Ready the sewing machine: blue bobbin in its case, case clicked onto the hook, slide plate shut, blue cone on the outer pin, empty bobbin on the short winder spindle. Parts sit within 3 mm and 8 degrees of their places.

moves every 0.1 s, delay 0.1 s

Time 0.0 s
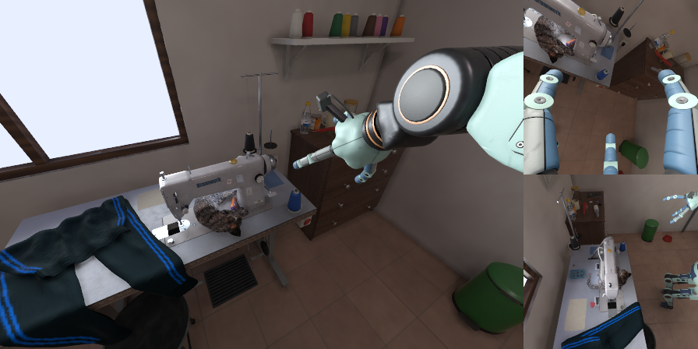C536 R537553341491567574595483527142t500418647i571541647m429541647e555513209

hold
R500498500
R500491500e500492500
R500483500e500484499
R500477500e500480500
R500475500e500481500
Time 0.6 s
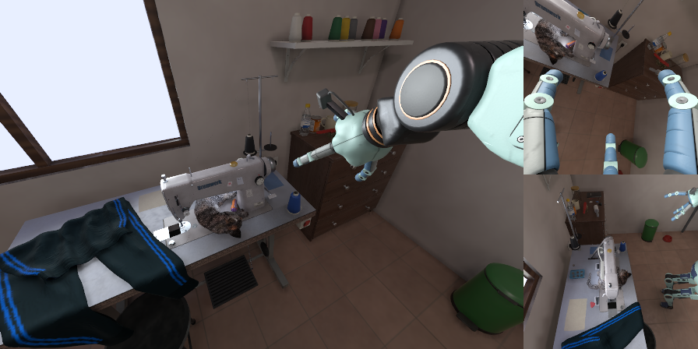C536 R537552342491567574595483527142t500418647i571541647m429541647e555514209

R500478500e500481500
R500479501e500481500
R500481501e500481500
R500482500e500481500
R500485500e500480499
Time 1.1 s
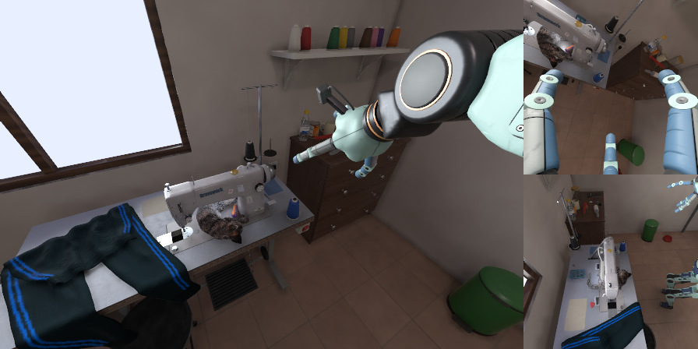C536 R537550342491567574595483527142t500418647i571541647m429541647e555514210

R500492500e500485500
hold
R500501499
hold
hold
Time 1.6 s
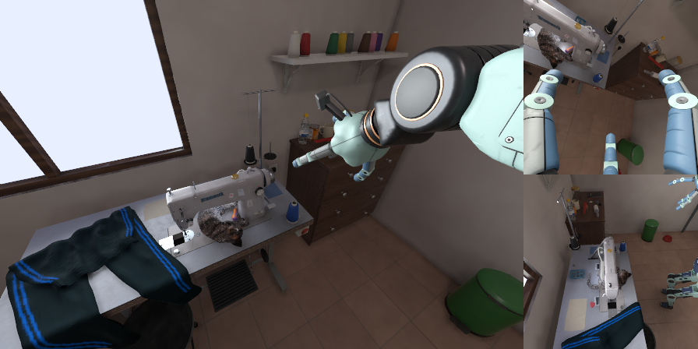C536 R537553343491567574595483527142t500418647i571541647m429541647e555513210

R501507504500494494500t500502500i498499500m502499500
R502515506499487487500t500512500i490494500m510494500
R503521508499482482500i490494500m510494500
R504525510499478479500t500510499i491495499m509495499
R504528511498476477500t500507499i491495499m509495499
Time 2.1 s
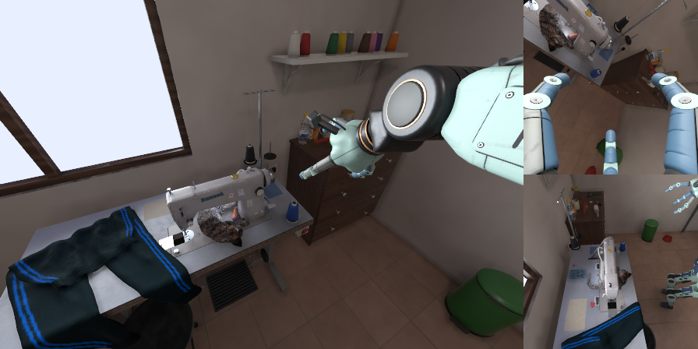C536 R538560345490570571581464547125t500429647i561535647m439535647e553512213

R505528511498476476500t500506500i490495500m510495500
R504528511499476476500t500506500i489494500m511494500
R504527510499476477500t500506500i489494500m511494500
R504527510498476477500t500507500i490494500m510494500
R504527510498477478500t500508500i490494500m510494500
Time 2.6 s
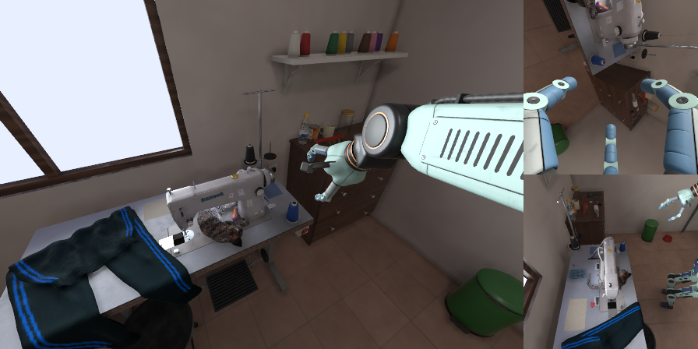C536 R541576351492576564529440574097t500439646i547527646m453527647e552511224

R503522508499482482500t500508500i490494500m510494500
R502515505500487487500t500509500i490494500m510494500
R501507502500493493500t500509500i490494500m510494500
R500502501500498498500t500511500i490494500m510494500
Rt500512500i490494500m510494500
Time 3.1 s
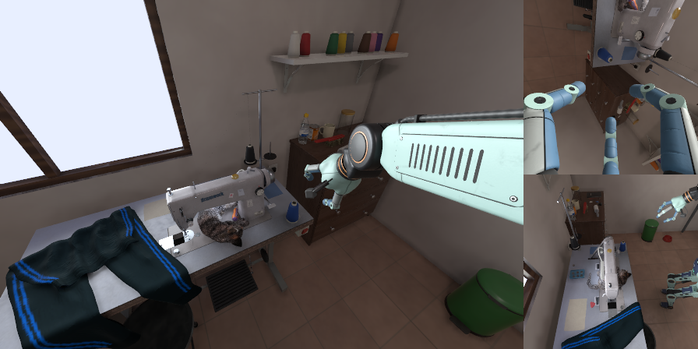C536 R542585354495579562494438578063t500454646i531518647m469518647e551511232

R500499500t500512500i490494500m510494500
Rt500512500i490494500m510494500
Rt500512500i489494500m511494500 B503501502
Rt500512500i491495500m509495500 B510502506
Rt500512500i495497500m505497500 B519504511
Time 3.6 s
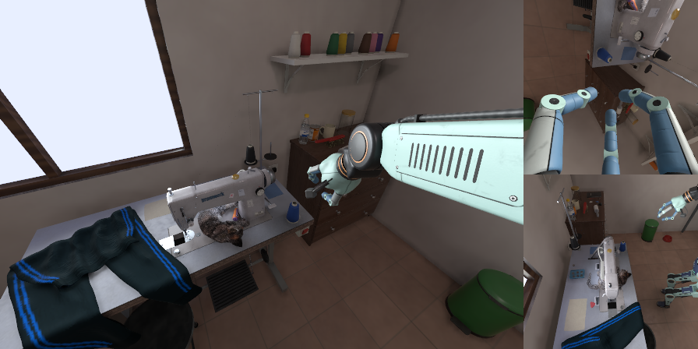C536 R542584354495578562494438578028t500473647i517510647m483510647e551511233

Rt500512500i496498500m503498500 B529506516
Rt500504498i493496497m507496497 B538508522
Rt500511494i482490490m518490490 B546510527
Rt500504499i495497498m505497498 B552512531
Rt500510497i491495495m509495495 B558514534
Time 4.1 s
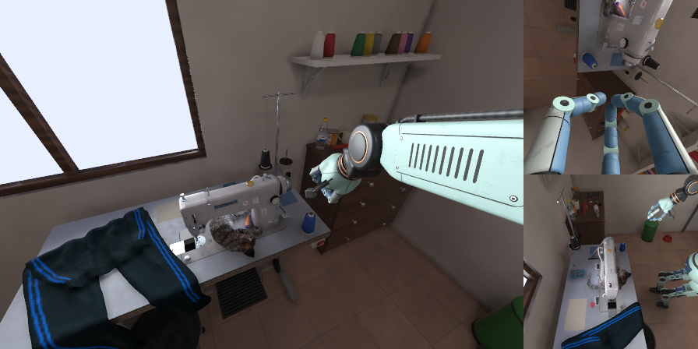C536 R542584354495578562494438578002t500486643i506503643m494503643e552511230

Rt500512495i486493490m514493490 B560515535
Rt500496502i503503502m497503502 B564516538
Rt500494504i507506504m493505504 B565515538
Ri508506504m492505504 B564515538
Rt500498502i505503502m495504502 B563515538
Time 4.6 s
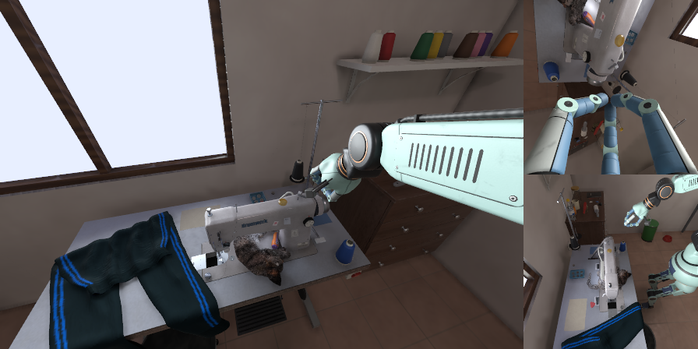C536 R542584354495579562494438578008t500486646i509505645m490505645e552511228

Ri502501501m498502501 B559514535
B556513533
B550512529
B542510525
B534508520
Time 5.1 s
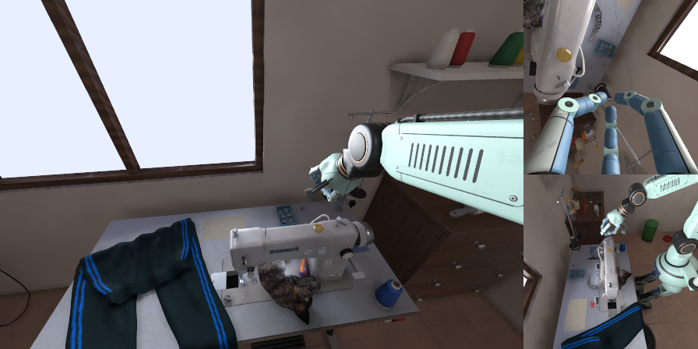C536 R542585354495579561494438579014t500485647i513507647m487508647e552511229

R500499497500500500500 B526506516
B517504510
B508501505
hold
hold
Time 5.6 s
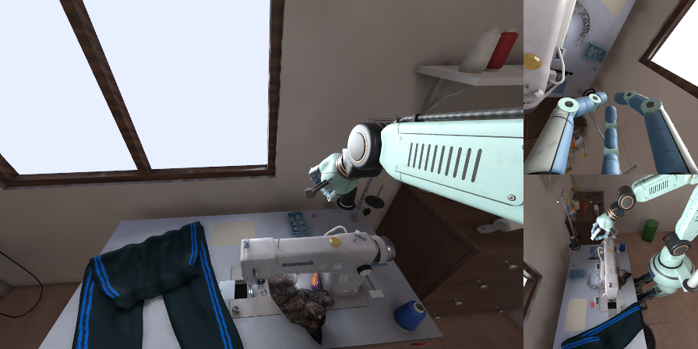C536 R542585354495579561494439579014t500485647i513507647m487508647e551511232

hold
hold
hold
hold
hold
R499510508499502501500
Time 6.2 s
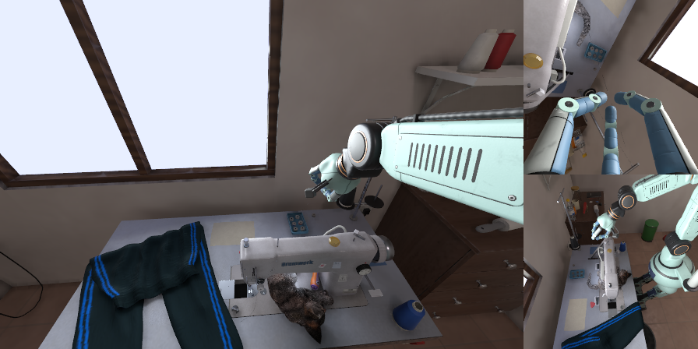C536 R542585354495579561494438579014t500485647i513507647m487508647e551511232

R498521517499504503500
R498529525499506505500
R498534528498508506500
R497538530497508506500
R496538530497508505500
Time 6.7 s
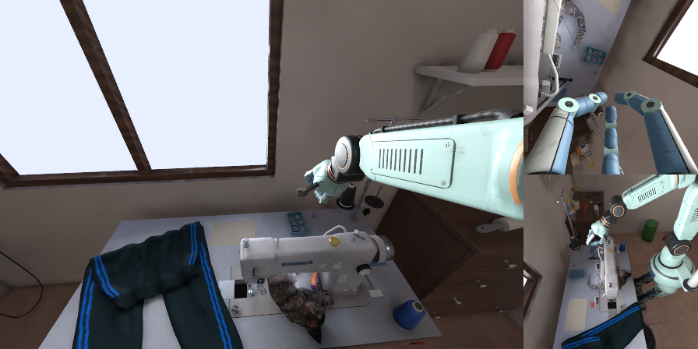C536 R541597364495580560505441580014t500485647i513507647m487508647e550513247

R497538530496508505500
R497538529494508504500
R497539527492509504500
R497540527489509503500
R498541526486509502500
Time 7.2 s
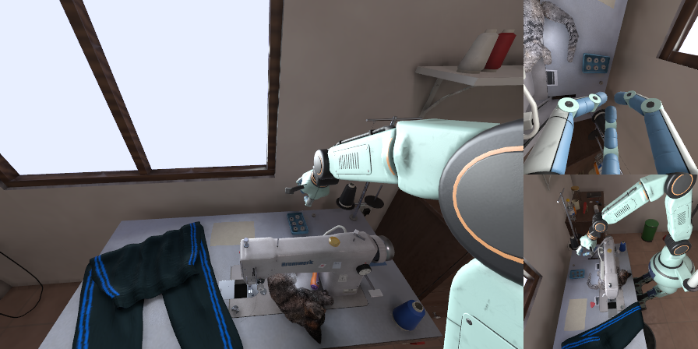C536 R539618380497586551523451584014t500485647i513507647m487508647e548522273

R498541525485509502500
R497542525484509502500
R498542525483509502500
R498542524483509501500
R498543524484509501500
